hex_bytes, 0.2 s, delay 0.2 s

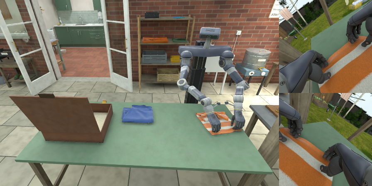R 614 920 924, 16 99 -1, 27 -6 -96, 25, tips 14 27 125, 21 67 126, 4 67 125, -12 68 121, -28 70 109. L 774 921 947, -15 99 -5, 4 6 100, 25, tips 15 -27 124, 21 -66 125, 4 -66 125, -13 -67 121, -28 -69 110. Base. Camera 1744, -1 52 85, 100 2 0

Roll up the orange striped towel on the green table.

8087DF7FE8008008009E680C7D77FF8008287FC8008217FF80082A7FF8008298008028168078008008009E08008177FF8017E28017FE7E18008007D97FE7FB7E3800800800800
